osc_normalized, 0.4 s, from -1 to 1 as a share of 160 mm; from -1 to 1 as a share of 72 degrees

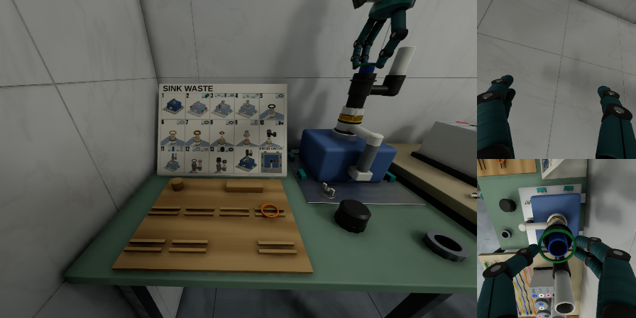R 452 -553 308, 1 1 -100, 88 -48 0, 54, tips 0 -36 145, 12 36 147, -12 35 147. L 357 34 901, 91 40 -10, 0 -22 -97, 126, tips 0 75 145, 12 -74 147, -12 -74 147. Base. Head -27 29. Camera 186 -42 284, 78 -40 -48, -46 -89 0

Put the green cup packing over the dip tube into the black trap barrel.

[0.005, -0.001, -0.057, 0.006, -0.002, -0.001, 0.37, 0.000, 0.000, 0.000, 0.000, 0.000, 0.000, 0.000, 0.000, 0.000, 0.000, 0.000, 0.000, 0.000, 0.000, 0.000, -1.00, 0.000, 0.000, 0.000, 0.000, 0.000, 0.000, 0.000, 0.000, 0.000, 0.000, 0.000, 0.000, 0.000, 0.000]
